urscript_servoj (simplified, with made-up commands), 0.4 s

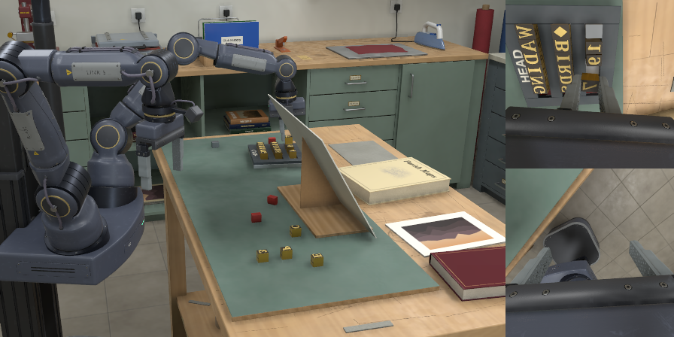R joints 1 -5 -4 90 -20 93 14, 341 -349 1094, -1 0 -100, -35 -94 0, 110. L joints 5 37 -10 60 -13 74 86, 583 370 949, 8 1 -100, 99 11 8, 23. Torso joints 435. Base. Camera 636 -1589 1587, -8 93 -36, 100 9 0
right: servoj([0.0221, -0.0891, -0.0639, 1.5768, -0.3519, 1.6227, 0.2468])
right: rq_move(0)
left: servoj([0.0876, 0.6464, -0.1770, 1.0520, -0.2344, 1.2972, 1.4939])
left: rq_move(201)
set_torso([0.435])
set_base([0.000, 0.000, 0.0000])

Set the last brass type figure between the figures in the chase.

left: servoj([0.0863, 0.6801, -0.1952, 1.0345, -0.2231, 1.2699, 1.5748])
left: rq_move(255)
set_base([0.000, 0.000, 0.0002])
